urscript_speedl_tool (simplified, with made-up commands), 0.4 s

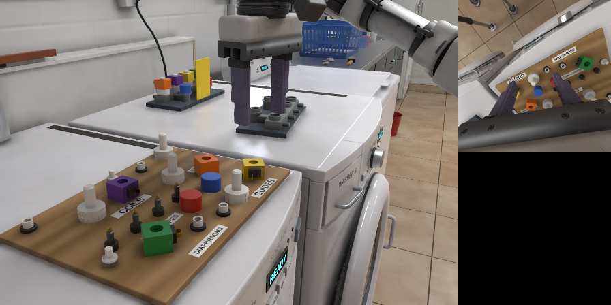R 43 144 529, 1 100 0, -70 1 -72, 63. Base. Camera 317, 0 36 93, 100 0 0

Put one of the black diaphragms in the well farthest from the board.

speedl(in_tool([-0.084, 0.042, 0.157, 0.00, 0.00, 0.41]), a=5)
rq_move(190)
set_base([0.000, 0.000, 0.000])
